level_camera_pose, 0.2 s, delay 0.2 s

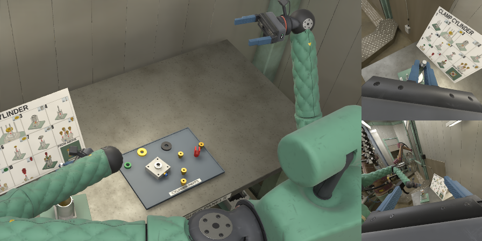R 326 974 1333, -95 7 -31, -30 5 95, 110. L -239 1366 1015, -77 60 22, 27 0 96, 14. Base. Camera 1656, 8 73 68, 99 -12 0
R581744583405507469470505595110 L440842504423560522527500596014 B500500500

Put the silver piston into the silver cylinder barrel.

L440844503424561521526500596000
